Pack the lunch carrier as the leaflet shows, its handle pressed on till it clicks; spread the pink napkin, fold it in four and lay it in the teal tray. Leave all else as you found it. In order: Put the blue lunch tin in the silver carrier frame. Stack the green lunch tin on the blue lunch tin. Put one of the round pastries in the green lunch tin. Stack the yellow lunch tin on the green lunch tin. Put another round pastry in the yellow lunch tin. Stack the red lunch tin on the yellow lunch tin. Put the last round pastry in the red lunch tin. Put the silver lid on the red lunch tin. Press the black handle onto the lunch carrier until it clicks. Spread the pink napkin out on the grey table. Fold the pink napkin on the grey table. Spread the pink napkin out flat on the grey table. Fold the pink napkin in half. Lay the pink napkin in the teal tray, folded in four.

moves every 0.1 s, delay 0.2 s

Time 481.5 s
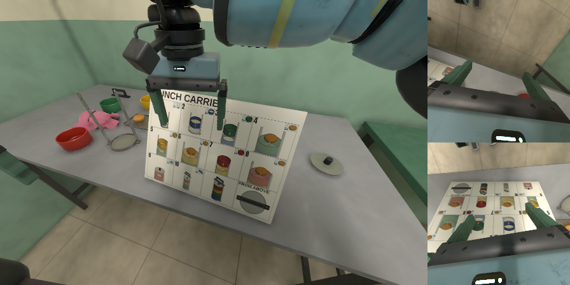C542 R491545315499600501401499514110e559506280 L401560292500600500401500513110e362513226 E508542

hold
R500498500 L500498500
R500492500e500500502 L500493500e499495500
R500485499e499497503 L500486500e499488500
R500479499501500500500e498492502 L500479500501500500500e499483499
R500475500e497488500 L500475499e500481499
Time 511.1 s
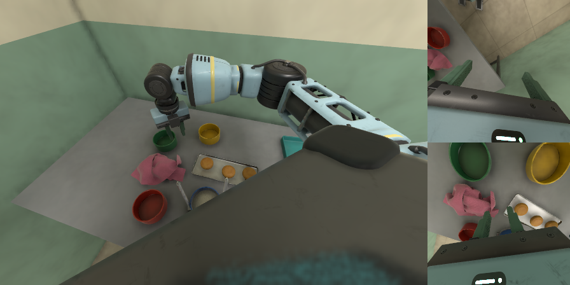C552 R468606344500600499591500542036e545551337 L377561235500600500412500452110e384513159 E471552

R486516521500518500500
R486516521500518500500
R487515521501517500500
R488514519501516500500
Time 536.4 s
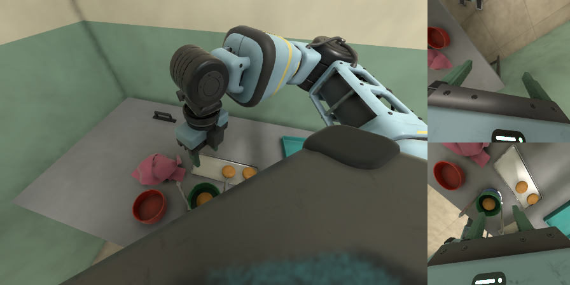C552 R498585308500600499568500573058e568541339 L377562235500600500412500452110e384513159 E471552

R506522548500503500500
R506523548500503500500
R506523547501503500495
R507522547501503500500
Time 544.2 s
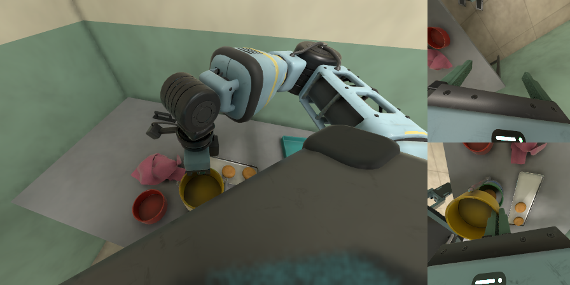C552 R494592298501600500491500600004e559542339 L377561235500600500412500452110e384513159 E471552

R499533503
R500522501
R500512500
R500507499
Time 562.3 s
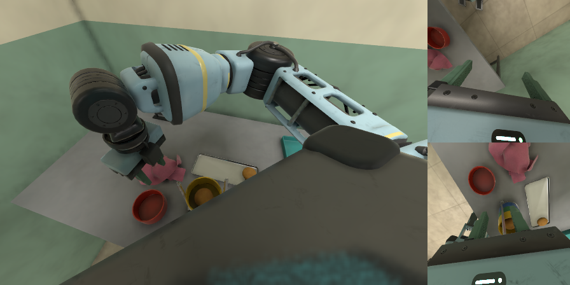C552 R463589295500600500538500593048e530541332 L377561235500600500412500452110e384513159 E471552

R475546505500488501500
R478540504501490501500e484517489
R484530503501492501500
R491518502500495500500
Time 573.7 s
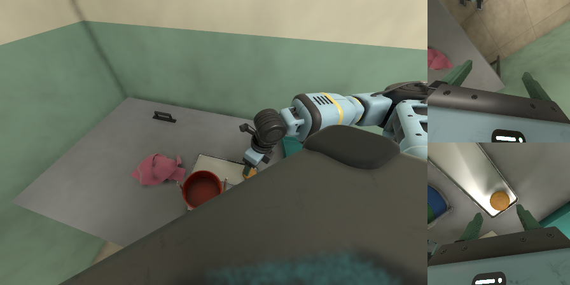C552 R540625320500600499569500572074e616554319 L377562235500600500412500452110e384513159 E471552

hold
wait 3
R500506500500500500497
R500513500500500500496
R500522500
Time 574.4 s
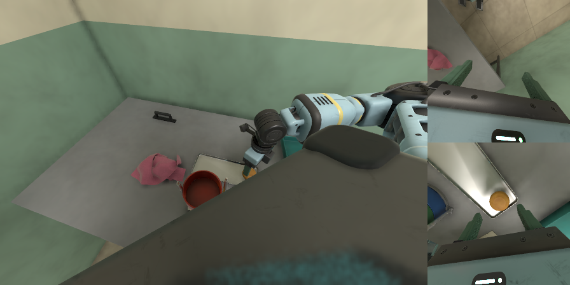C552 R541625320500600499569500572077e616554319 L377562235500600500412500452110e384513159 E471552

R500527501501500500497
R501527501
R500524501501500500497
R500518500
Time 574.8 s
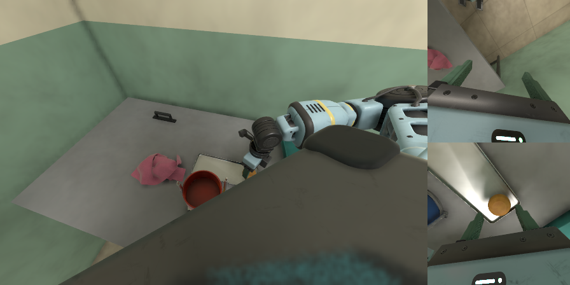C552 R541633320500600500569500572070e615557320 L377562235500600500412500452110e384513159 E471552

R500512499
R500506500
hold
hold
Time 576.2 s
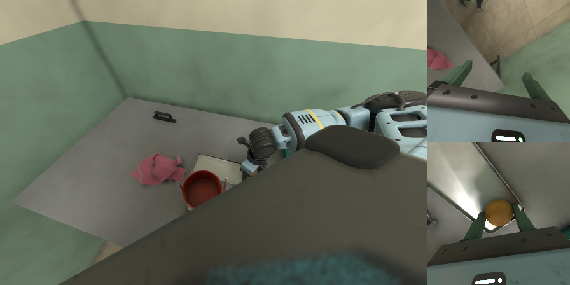C552 R541642320500600500569499572060e613561320 L377562235500600500412500452110e384513159 E471552

hold
hold
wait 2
R500500500500500500497
R500500500500500500496
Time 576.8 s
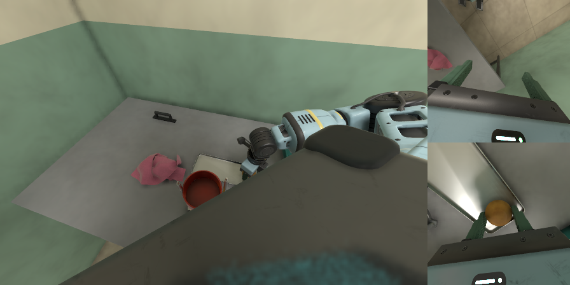C552 R541642320500600500569499572055e613561320 L377562235500600500412500452110e384513159 E471552

R500500500500500500509
R500500500500500500497
hold
hold
R500500500500500500496
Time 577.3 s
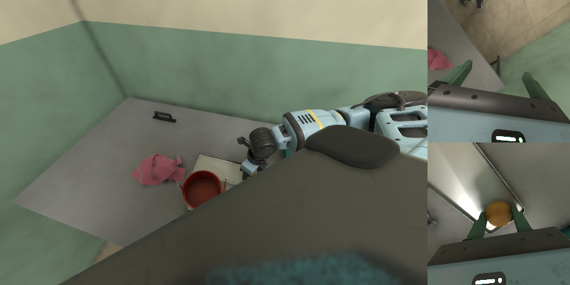C552 R541642320500600500569499572053e613561320 L377562235500600500412500452110e384513159 E471552

hold
hold
hold
hold
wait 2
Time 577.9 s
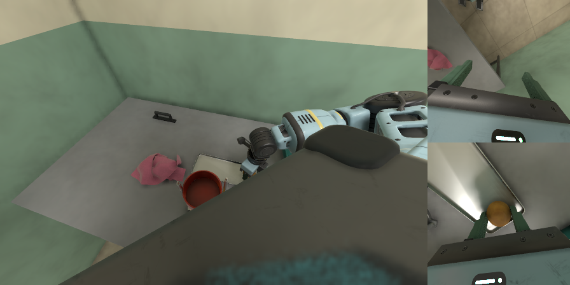C552 R541642320500600500569499572049e613561320 L377562235500600500412500452110e384513159 E471552

R499494500
R497486500
R492474500
R487466500
R480458501
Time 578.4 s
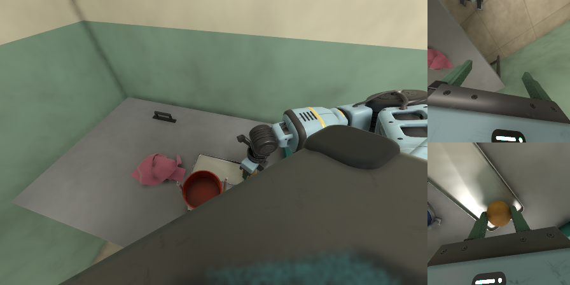C552 R540638320500600500569499572049e613560320 L377561235500600500412500452110e384513159 E471552

R475456501499499500500e481486516
R472454500
R473454500500499500500
R473454500
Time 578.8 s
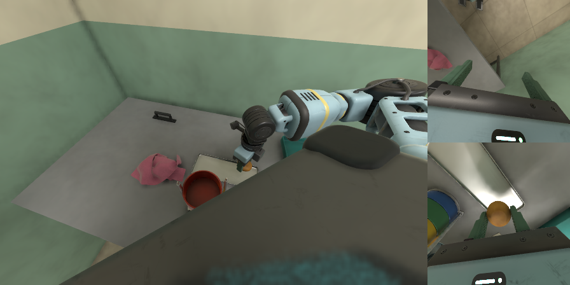C552 R531620320500600500569500573049e608555325 L377561235500600500412500452110e384513159 E471552

R472455501500499499500
R471454501
R472454500500499500500e469477512
R474458496
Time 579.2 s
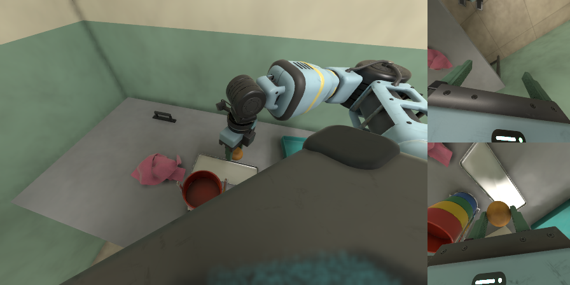C552 R519599320500600500568500574049e596549332 L377561235500600500412500452110e384513159 E471552

R475463491
R476473480
R478482470500499500500
R481492460e465488504
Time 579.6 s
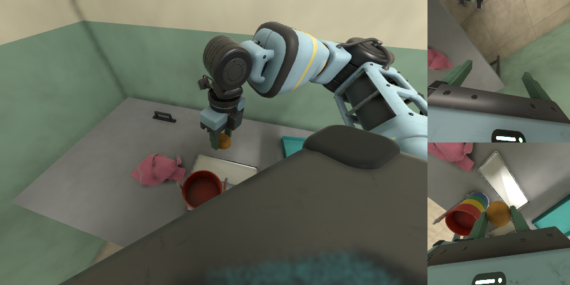C552 R507582317500600500567500574049e583540336 L377562235500600500412500452110e384513159 E471552

R483497453499499500500e463489503
R484499453499499500500
R486500460
R490500472
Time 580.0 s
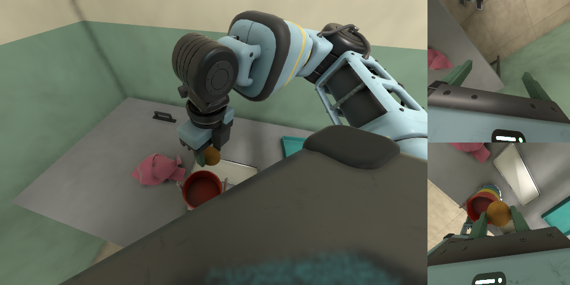C552 R499579299500600500566500575049e567534338 L377561235500600500412500452110e384513159 E471552

R494500482
R497500491
R499500496
hold
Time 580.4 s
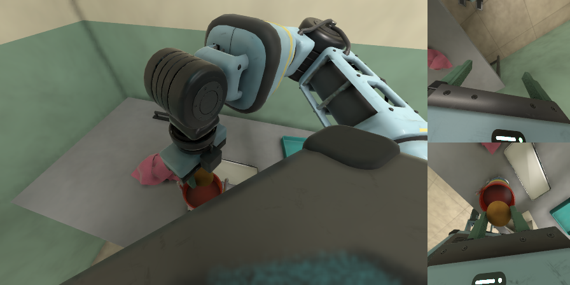C552 R495579288500600500566500575049e555532338 L377561235500600500412500452110e384513159 E471552

hold
hold
R499504500500499501500
R499510499
R500522499
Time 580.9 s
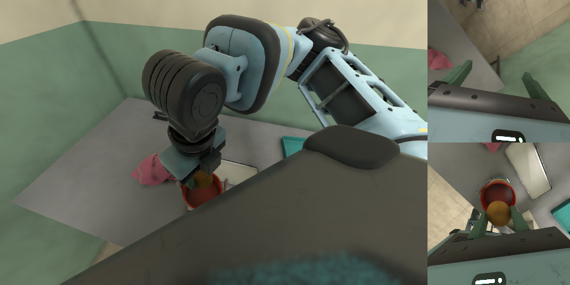C552 R495579288500600500566500575049e554532337 L377561235500600500412500452110e384513159 E471552

R500532499
R500537499e498520501
R500536499
R500532499
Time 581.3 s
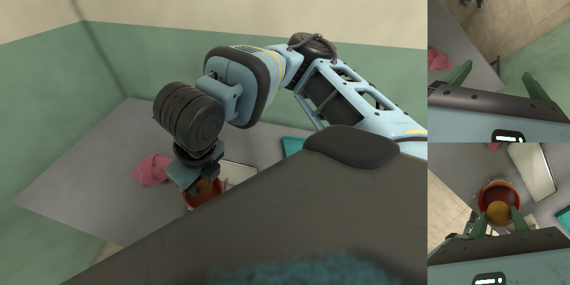C552 R495590287500600500565500576049e553538338 L377561235500600500412500452110e384513159 E471552

R500526500
R500517500
R500509500
R500504500
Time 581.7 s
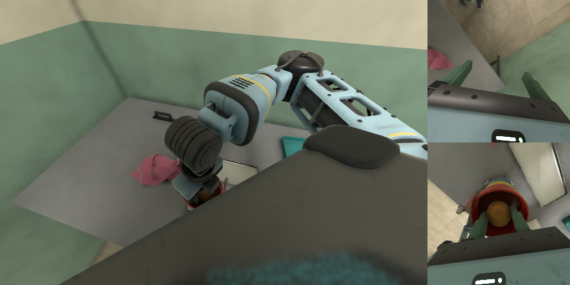C552 R495603287500600500565500576049e553546338 L377561235500600500412500452110e384513159 E471552

hold
hold
R500500500500500500514
hold
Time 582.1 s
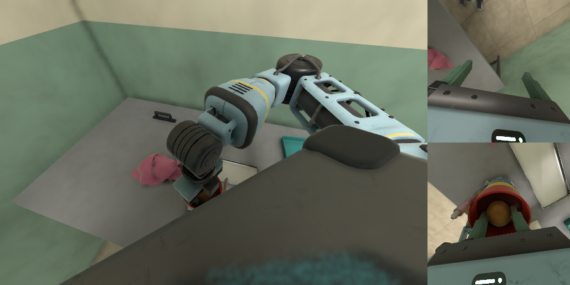C552 R495604287500600500565500576049e553548338 L377561235500600500412500452110e384513159 E471552

hold
hold
R500499500
R500493500
R500484500
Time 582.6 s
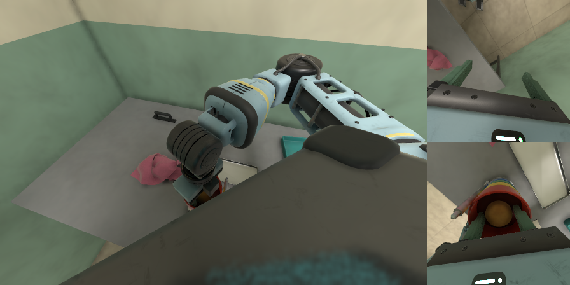C552 R495604287500600500565500576063e553548338 L377561235500600500412500452110e384513159 E471552

R500471500
R500460500
R500454501e501469498
R500453501e502468497
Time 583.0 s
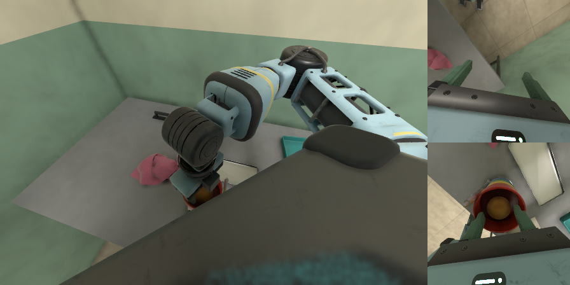C552 R495595287499600500565500576063e553544338 L377561235500600500412500452110e384513159 E471552

R500462500
R500473500
R500487500
hold
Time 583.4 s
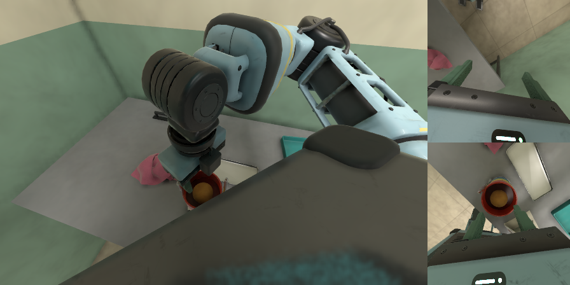C552 R495577287499600500565501576063e554532337 L377561235500600500412500452110e384513159 E471552

hold
B500500499
B497500491
B493499477
B489498460
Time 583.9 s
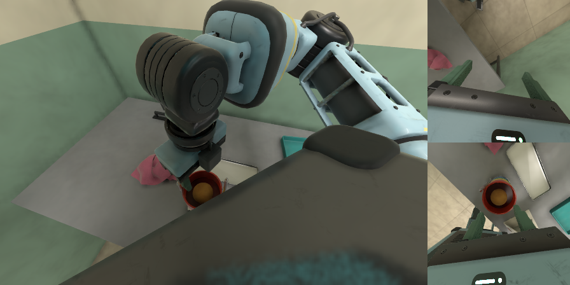C552 R495575287499600500565501576063e554530337 L377561235500600500412500452110e384513159 E471552

B485498446
B482498437
B480498432
B480498431
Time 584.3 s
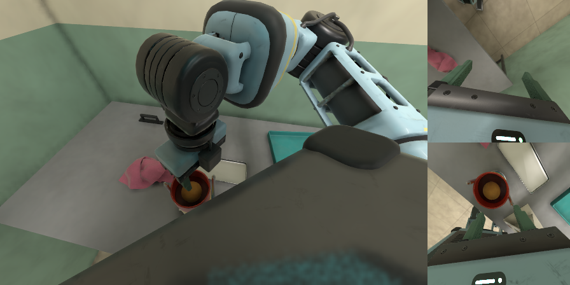C552 R495575287500600500565501576063e554530337 L377561235500600500412500452110e384513159 E471552

B482499436
B485499444
B488499457
B492499473
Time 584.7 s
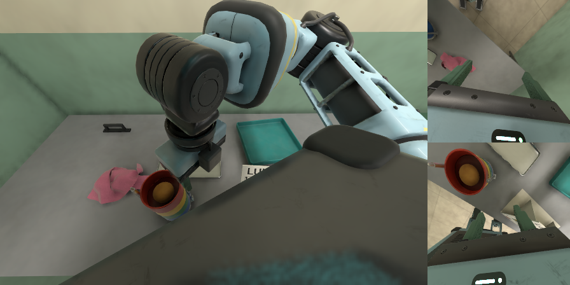C552 R495575287499600500565501576063e553530337 L377561235500600500412500452110e384513159 E471552

hold
hold
hold
hold
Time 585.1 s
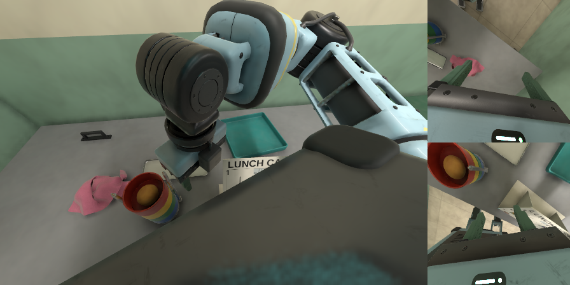C552 R495575287499600500565501576063e553530337 L377561235500600500412500452110e384513159 E471552

hold
R501499500
R502495501500501500500
R504490503500503500500
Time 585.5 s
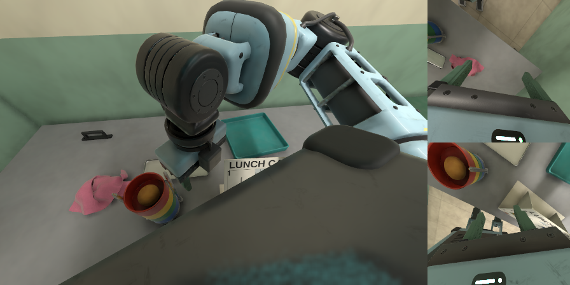C552 R495575287499600500565501576063e554530337 L377561235500600500412500452110e384513159 E471552

R513487508500506500500
R523487514500508500500
R535491521500510500500
R543496526500511500500
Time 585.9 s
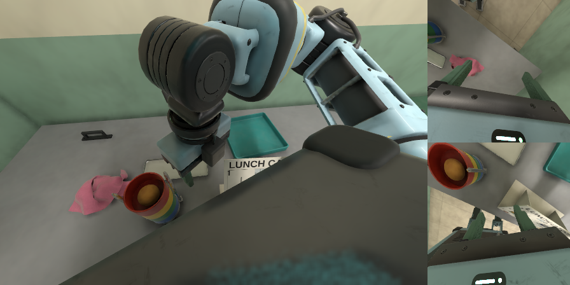C552 R498572289499600500569501573063e558528337 L377562235500600500412500452110e384513159 E471552

R547499528500511500500e565507490
R547499528500511499500e566508485
R547499529500511499500e563510479
R547500529500511499497e562514475
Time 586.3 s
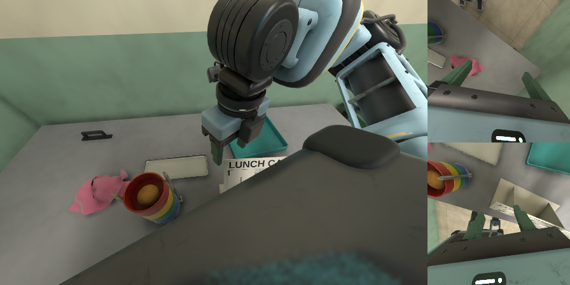C552 R515569299499600500579501561063e582530335 L377561235500600500412500452110e384513159 E471552

R548501529500511499497e557514470
R547500529501511499500e554511466
R547499529501512500500
R547500529500511500500
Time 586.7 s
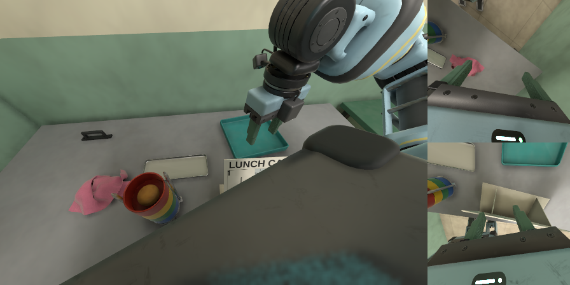C552 R535569311499600499588501547060e609535325 L377561235500600500412500452110e384513159 E471552

R548501530500511499500
R547501528501511499500
R547504525501511499500
R547509521500511499500
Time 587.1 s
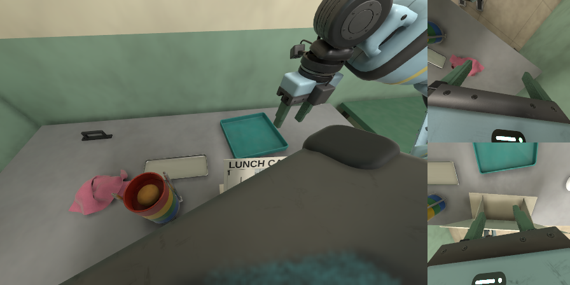C552 R556569324499600499595501532060e627540308 L377561235500600500412500452110e384513159 E471552

R548516515500511500500
R548521510501511500500
R548525506501511499500e517508460
R548526504500511499500
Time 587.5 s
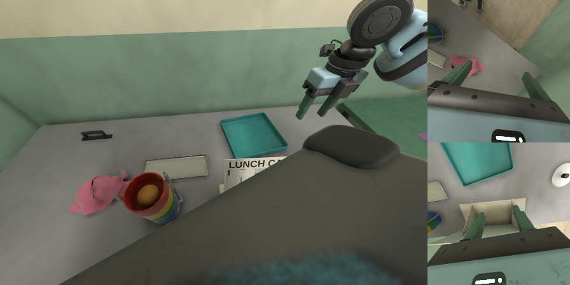C552 R577573333499600499599501516060e637543293 L377561235500600500412500452110e384513159 E471552

R548527505500512500500
R548527505500511500500
R549527504501511499500
R548527504501511499497e504503476
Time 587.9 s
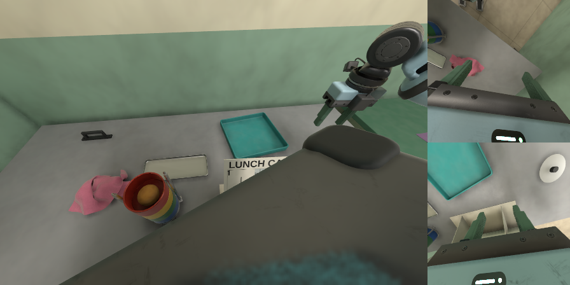C552 R597584336499600499600501499060e644545276 L377561235500600500412500452110e384513159 E471552

R548527504500511500500e503504480
R549527505500511500500e502503485
R549527505500511499500e501501490
R548527505501511499500e500502495
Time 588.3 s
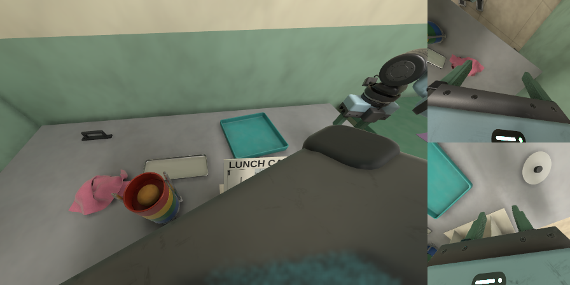C552 R618596337499600500598501482057e646546265 L377561235500600500412500452110e384513159 E471552

R548527505501512500500e500503498
R548526504501512500500e500503502
R545524504500510499500e500502506
R539522504500509499500e499503507
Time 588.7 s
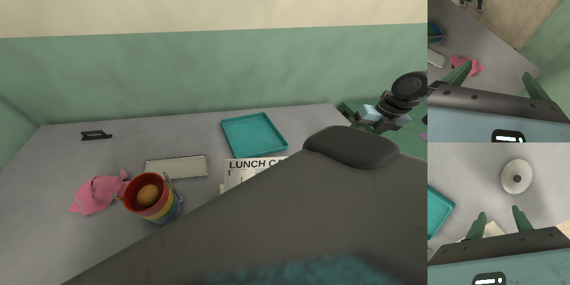C552 R640607339499600500594500466057e646546262 L377561235500600500412500452110e384513159 E471552

R527515504500506500500e499503508
R517510502500504500500
R508504502
R503502500
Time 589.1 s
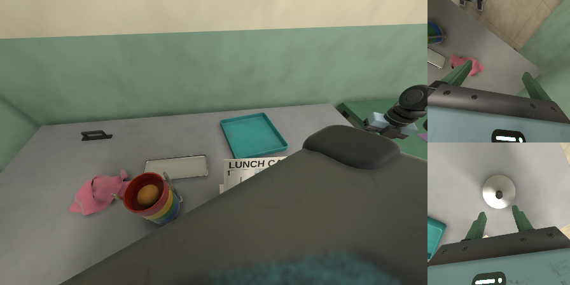C552 R656617340499600499589500454057e645548266 L377562235500600500412500452110e384513159 E471552

R501500500
R500500500
hold
hold
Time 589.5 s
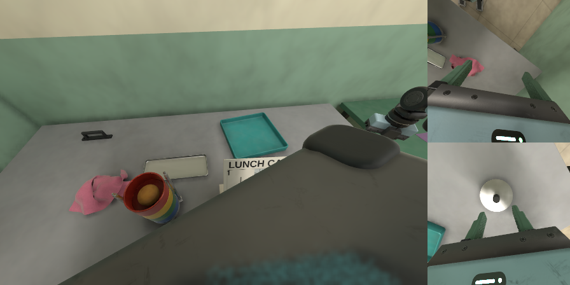C552 R658619341500600500588500452057e645549266 L377562236500600500412500452110e384513159 E471552

hold
hold
hold
R499500501
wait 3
R500508501500501500493
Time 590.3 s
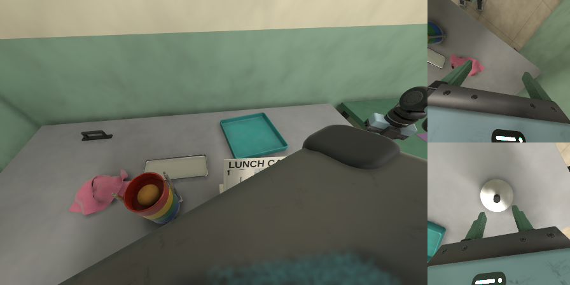C552 R658619341500600500588500452057e645549267 L377562236500600500412500452110e384513159 E471552

R499517502500501499481
R498527504
R498534504500500500495
R499535503
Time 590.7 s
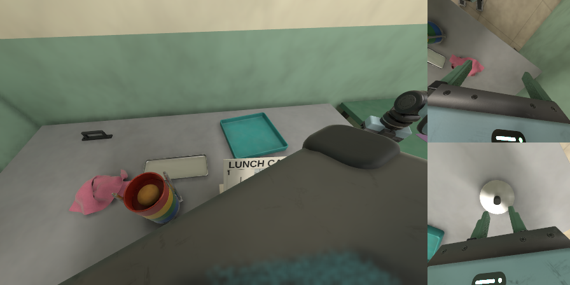C552 R658624342500600500588500452038e645549268 L377562236500600500412500452110e384513159 E471552

R499531501e497506509
R499524500e498507507
R500516500
R500507501
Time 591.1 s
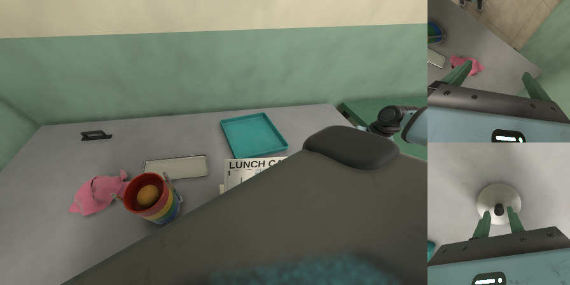C552 R657637342500600499588499452036e644549273 L377561235500600500412500452110e384512158 E471552

hold
R500500500
R500500500500500500464
hold
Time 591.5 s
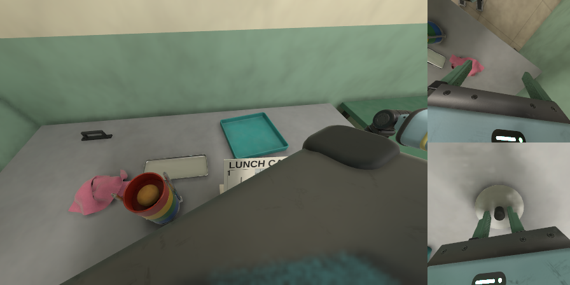C552 R657640343500600500588500452036e644551275 L377561235500600500412500452110e384513159 E471552

R500500500
hold
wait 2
R498494500
R495487500
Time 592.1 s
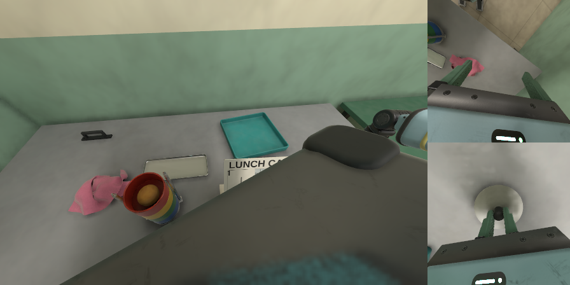C552 R657640343500600500588500452021e644551275 L377561235500600500412500452110e384513159 E471552

R486479500
R476474499
R465471499
R458471499e502497490
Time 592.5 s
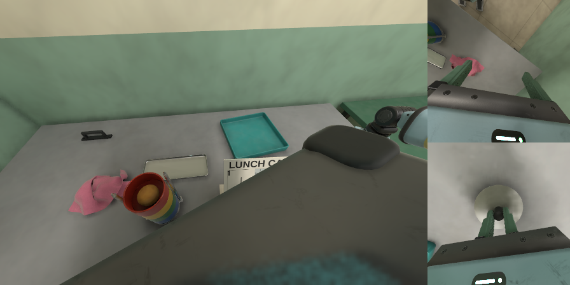C552 R654635343500600500587500452021e644550272 L377561235500600500412500452110e384513159 E471552

R454471499e501499495
R452471499e500499499
R452473498
R452472499
